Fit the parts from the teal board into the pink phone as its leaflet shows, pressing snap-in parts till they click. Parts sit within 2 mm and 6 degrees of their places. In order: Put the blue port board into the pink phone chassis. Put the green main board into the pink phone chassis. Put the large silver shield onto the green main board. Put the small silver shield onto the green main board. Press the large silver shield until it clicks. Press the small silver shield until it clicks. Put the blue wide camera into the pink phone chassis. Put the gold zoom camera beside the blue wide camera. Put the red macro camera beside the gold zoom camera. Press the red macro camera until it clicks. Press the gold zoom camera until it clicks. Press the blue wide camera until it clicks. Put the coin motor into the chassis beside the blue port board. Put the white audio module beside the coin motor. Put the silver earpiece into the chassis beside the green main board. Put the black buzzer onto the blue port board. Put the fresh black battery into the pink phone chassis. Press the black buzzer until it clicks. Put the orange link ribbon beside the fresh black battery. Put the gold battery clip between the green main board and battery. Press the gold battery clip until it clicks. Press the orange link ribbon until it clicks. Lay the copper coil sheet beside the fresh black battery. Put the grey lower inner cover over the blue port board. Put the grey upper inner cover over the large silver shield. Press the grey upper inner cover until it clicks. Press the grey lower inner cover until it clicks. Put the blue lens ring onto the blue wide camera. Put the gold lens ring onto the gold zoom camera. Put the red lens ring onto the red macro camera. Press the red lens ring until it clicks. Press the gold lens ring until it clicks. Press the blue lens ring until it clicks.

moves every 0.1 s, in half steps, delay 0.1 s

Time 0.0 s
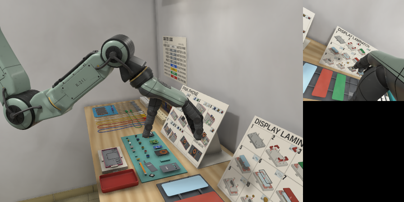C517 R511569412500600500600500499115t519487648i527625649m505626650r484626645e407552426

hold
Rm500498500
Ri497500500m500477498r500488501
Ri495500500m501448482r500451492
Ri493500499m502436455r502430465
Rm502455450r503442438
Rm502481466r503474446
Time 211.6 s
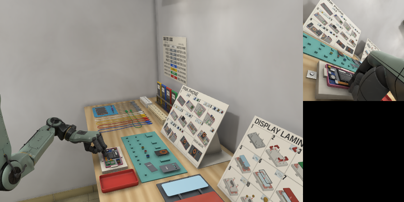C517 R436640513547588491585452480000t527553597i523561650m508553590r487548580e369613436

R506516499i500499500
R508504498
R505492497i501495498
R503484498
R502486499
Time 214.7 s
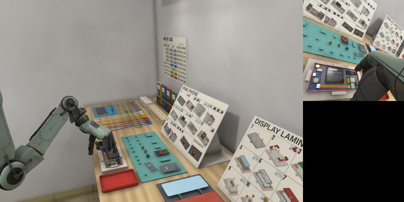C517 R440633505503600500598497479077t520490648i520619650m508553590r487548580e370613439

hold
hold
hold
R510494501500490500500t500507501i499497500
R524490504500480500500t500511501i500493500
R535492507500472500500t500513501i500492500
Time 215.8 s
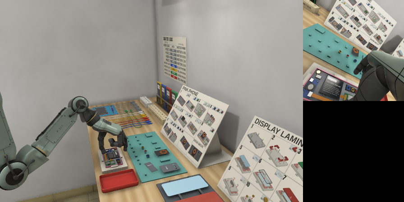C517 R452631508502600500599498517049t520510648i520604650m508553590r487548580e372612440

R546500510502464499500t502511482i501491485
R543500509502464499500t501506488i502493488
R543498509502466499500t501504493i502496492
R546500510502466499500t501503497i500500501
R546500510501464497500t501504498i500500503m500500497r500500497
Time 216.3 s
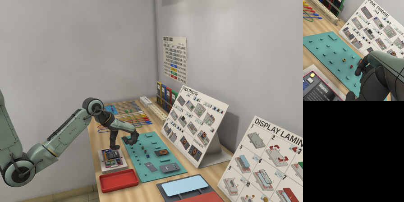C517 R465631511502600501587498549029t522523630i522590632m508553590r487548580e378612443

R546500510501464497500t500499500i500500499m500499500r500500499
R543500509500464500500t499499502i500497497m500500499r500500499
R543498509500466500500m500500497r500500498
R544498511502466499500m500500496r500500497
R544500511502464499500i500499499m500500496r500500497
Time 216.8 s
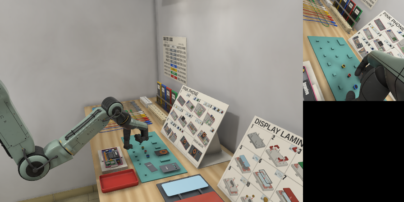C517 R477631513502600501565498576028t521524631i522589632m508553587r487548577e390610448

R543500509500464500500m500500497r500501497
R545498508500466500500
R543500509501466502500t501502497i500498498
R544502511501464502500t501500498i500501499m500500507r500499506
R544504511502464499500m500500507
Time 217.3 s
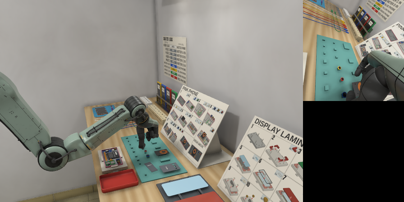C517 R489631516500600502535498594026t522525629i522587630m508553583r487549574e407604453

R543506509502466499500
R541510510500466500500
R540512509500464500500
R537518508500464500500
R536524509502466499500
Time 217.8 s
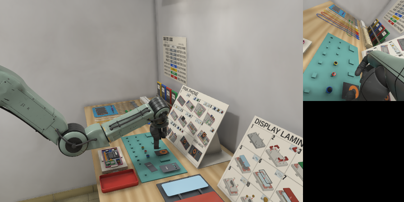C517 R501634519500600502501498600028t522524629i522589630m508553590r487548580e425593457

R526528508502468499500
R516530504499470498500
R510526501499476498500
R504520502502482499500
R500512500
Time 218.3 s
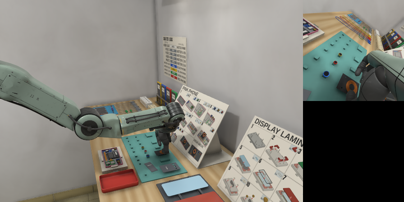C517 R506642521499600502473498596028t522524629i522589630m508553590r487548580e439580462

R500504500500498500500
R499500498
hold
R500502500
R500508500
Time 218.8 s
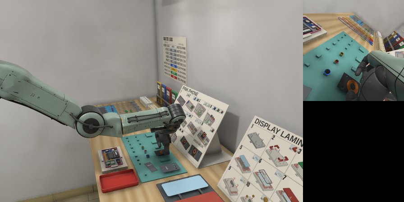C517 R506643521499600503471497596028t522524629i522589630m508553590r487548580e441578462

R499512498
R499514498
R499512498
R500506500
R500502500
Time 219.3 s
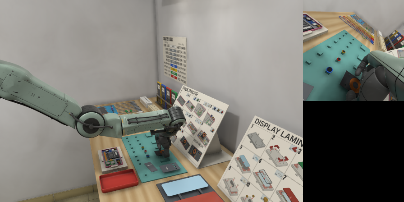C517 R506646520499600503471497596028t522524629i522589630m508553590r487548580e441578462

hold
Rt500502500i500498500
Rt500505500i500495500
hold
Rt500504500i500495500
Rt500499500i500499500
Rt500501499i500497499m500500497r500500498
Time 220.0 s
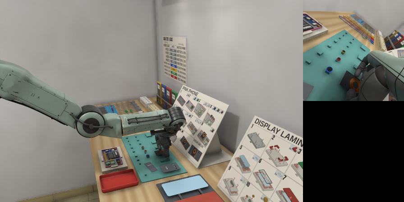C517 R506646521499600503471497596022t522528629i522585631m508553590r487548580e441578462

Rt500502499m500499496r500500496
R500496500t501504499i501496499
R500490500m500500496r500500496
R500484500m501500496r500500497
R500482500m501500496r500500497
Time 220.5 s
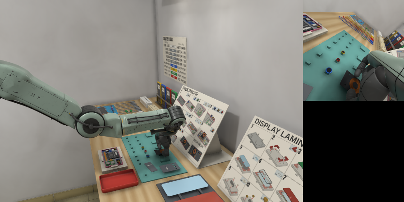C517 R506644520499600503471497596022t523527629i523584631m508552584r487548575e441578462

R500488500m500500496r500501497
hold
Rt499503499i500496498m500501497r500501497
R500500500
R497498499
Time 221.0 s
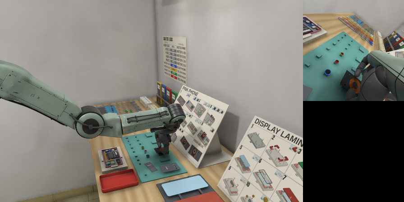C517 R506642521499600503471497596022t523528629i522585630m508553579r487550570e440578462

R490488499r500501499
R480478498499500498500
R461478498501498497500
R440482497
R424488494499500498500
